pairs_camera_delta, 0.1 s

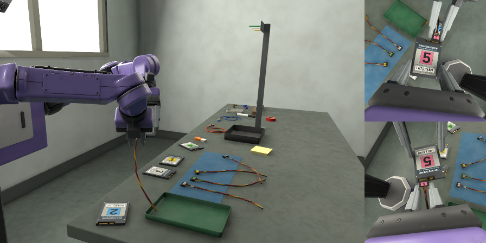R -131 53 806, -7 59 81, 100 1 8, 23. L -122 11 904, 1 96 -27, -100 -1 -8, 69. Camera 409, 3 -97 -24

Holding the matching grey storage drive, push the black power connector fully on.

R: position x=-1 y=-4 z=+12 rotation rx=+0.5 ry=-0.2 rz=+0.0 grip=-23 | L: position x=+0 y=+1 z=-3 rotation rx=-0.6 ry=-0.1 rz=-0.2 grip=-10
